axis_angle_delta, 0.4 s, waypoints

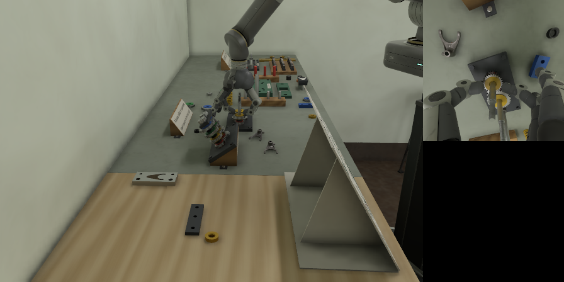R 562 -343 55, 0 0 -100, 71 -70 0, 32, tips 0 -30 158, 30 95 176, 0 26 160, -30 100 175. Base. Camera 1104 1016 552, -28 -88 -38, -95 31 -3

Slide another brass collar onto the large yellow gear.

position: -1.8 0.0 6.9; gripper: 4.4; thumb: 0.0 -0.5 0.0; index: 0.0 2.0 -1.2; middle: 0.0 0.7 0.0; ring: 0.0 1.6 -1.0
base: 0.0 0.0 0.0
